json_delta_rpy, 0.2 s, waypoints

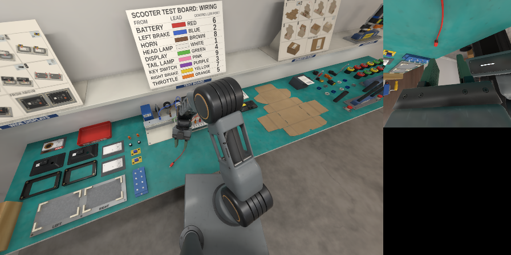R 340 226 918, -55 11 -83, -21 -98 0, 40. Base. Head 0 55. Camera 12 167 1559, 57 0 -82, 0 -100 0

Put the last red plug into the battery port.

{"arm": {"position": {"x": -32.0, "y": 32.2, "z": -15.4}, "rotation": {"roll": 2.7, "pitch": 9.3, "yaw": -10.3}}, "head": {"pan": -0.1, "tilt": -0.1}}
